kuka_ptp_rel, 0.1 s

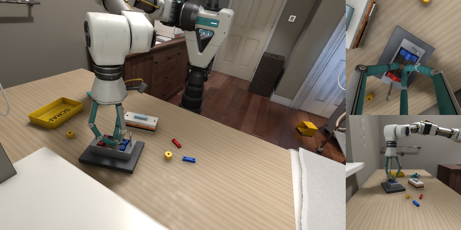R joints 110 17 -114 73 107 -75 39, 727 -83 841, 1 0 -100, 98 21 1, 7, tips 0 -16 199, 4 5 200, -5 5 199. Torso joints 257. Base. Camera 1042 172 1214, -80 -22 -55, -35 93 14

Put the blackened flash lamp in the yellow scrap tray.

PTP_REL {A1 1.25, A2 0.01, A3 0.82, A4 -0.35, A5 0.76, A6 -1.65, A7 -0.31}
GRIP(3.6)
